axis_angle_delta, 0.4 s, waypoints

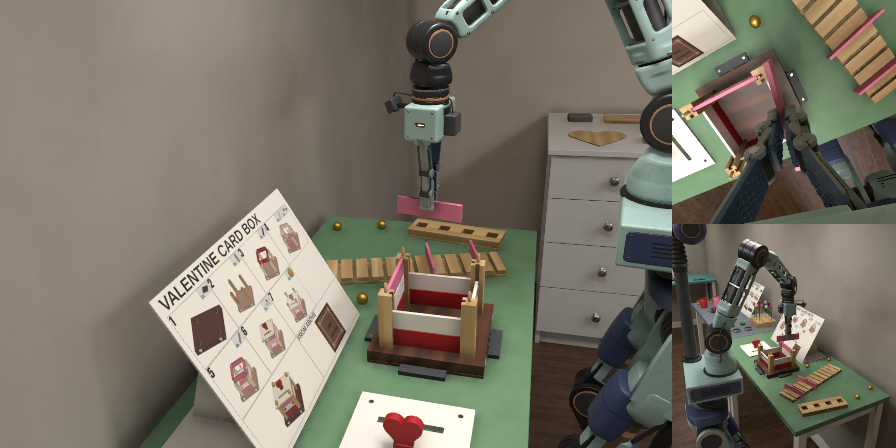R 422 202 1059, 2 0 -100, -7 -100 0, 5. Base. Camera 125 1183 1464, 41 -82 -40, -90 -42 -6

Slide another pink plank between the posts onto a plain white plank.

position: -2.7 1.6 -4.6; rotation: 0.00 0.02 1.00 10.6; gripper: 0.0
base: 0.0 0.0 0.0
